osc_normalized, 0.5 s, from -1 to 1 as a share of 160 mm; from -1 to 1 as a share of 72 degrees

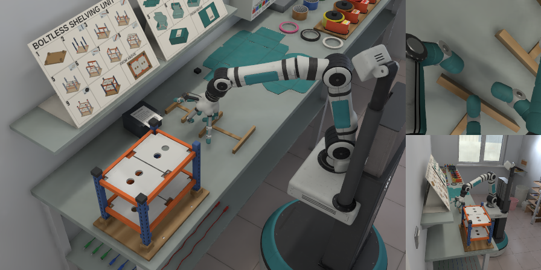R 583 255 62, 38 12 -91, -19 -96 -21, 43, tips 0 -30 133, 111 -36 131, 17 24 133, -17 24 133, -113 -37 129. Base. Camera -281 1459 1417, 41 -59 -70, -82 -58 1

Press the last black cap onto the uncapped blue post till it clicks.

[0.422, -0.722, -0.011, 0.133, 0.026, -0.280, 0.45, 0.000, 0.000, 0.000, 0.000, 0.000, 0.000, 0.000, 0.000, 0.000, 0.000, 0.000, 0.000, 0.000, 0.000, 0.000, 0.000, 0.000, 0.000]
